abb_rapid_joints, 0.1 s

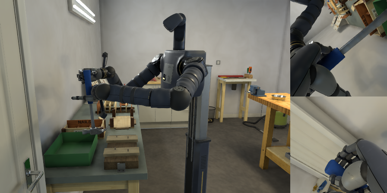R joints 46 13 -41 106 24 -40 109, 598 97 437, 17 99 0, 99 -17 0, 26, tips 16 26 124, 20 68 125, 4 66 125, -12 65 121, -28 64 109. L joints 67 48 -68 88 -37 43 17, 630 94 322, 76 -63 -15, 64 75 15, 96, tips 15 12 123, 21 -106 124, 4 -106 125, -13 -107 122, -28 -104 102. Torso joints 902. Base. Camera 680 1194 568, -32 -92 -22, -94 33 0
T_ROB_R: MoveAbsJ [46.4,13.0,-41.0,105.8,23.9,-40.1,109.0], vmax, fine, tool0;
T_ROB_R: g_MoveTo 25.9;
T_ROB_R: Set_thumb [15.9,26.3,124.2];
T_ROB_R: Set_index [20.3,68.0,125.2];
T_ROB_R: Set_middle [3.6,66.3,124.9];
T_ROB_R: Set_ring [-12.3,65.0,121.2];
T_ROB_R: Set_little [-27.7,64.3,109.2];
T_ROB_L: MoveAbsJ [66.7,48.5,-68.4,88.4,-37.3,42.9,16.9], vmax, fine, tool0;
T_ROB_L: g_MoveTo 96.0;
T_ROB_L: Set_thumb [15.1,12.0,123.1];
T_ROB_L: Set_index [21.1,-105.7,124.2];
T_ROB_L: Set_middle [4.0,-106.2,125.3];
T_ROB_L: Set_ring [-12.5,-106.9,121.6];
T_ROB_L: Set_little [-28.1,-104.4,102.2];
Set_torso [901.6];
Set_base [0.0,0.0,0.0];

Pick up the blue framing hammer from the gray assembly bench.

T_ROB_R: MoveAbsJ [46.4,13.0,-41.0,106.1,23.8,-40.2,109.2], vmax, fine, tool0;
T_ROB_R: g_MoveTo 11.3;
T_ROB_R: Set_thumb [20.4,56.5,113.1];
T_ROB_R: Set_index [20.2,49.1,118.7];
T_ROB_R: Set_middle [4.1,56.5,121.2];
T_ROB_R: Set_ring [-12.1,62.9,120.6];
T_ROB_R: Set_little [-27.8,64.2,109.2];
T_ROB_L: MoveAbsJ [67.4,45.6,-68.8,85.3,-37.9,42.9,16.7], vmax, fine, tool0;
